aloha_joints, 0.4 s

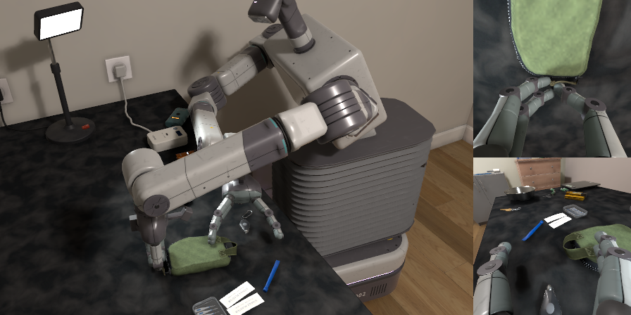R joints 102 -19 -78 66 -124 30 -78, 544 471 39, 23 91 -35, 97 -24 0, 126, tips 0 -75 146, 12 74 147, -12 75 147. L joints -15 136 19 67 -47 75 83, 741 466 17, 0 0 -100, 7 100 0, 1, tips 0 11 145, 12 -11 146, -12 -2 147. Torso joints 16. Camera 787 1169 765, -25 -78 -57, -95 31 0
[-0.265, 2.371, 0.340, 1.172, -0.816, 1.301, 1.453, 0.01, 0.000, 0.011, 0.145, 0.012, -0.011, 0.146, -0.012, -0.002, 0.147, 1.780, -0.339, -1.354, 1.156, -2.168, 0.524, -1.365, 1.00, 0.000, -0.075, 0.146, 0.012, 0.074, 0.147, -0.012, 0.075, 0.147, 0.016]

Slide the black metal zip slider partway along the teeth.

[-0.264, 2.370, 0.340, 1.171, -0.816, 1.301, 1.452, 0.00, 0.000, -0.016, 0.130, 0.012, 0.011, 0.136, -0.012, 0.015, 0.136, 1.768, -0.342, -1.355, 1.147, -2.143, 0.523, -1.368, 0.93, 0.000, -0.075, 0.146, 0.012, 0.074, 0.147, -0.012, 0.061, 0.151, 0.016]
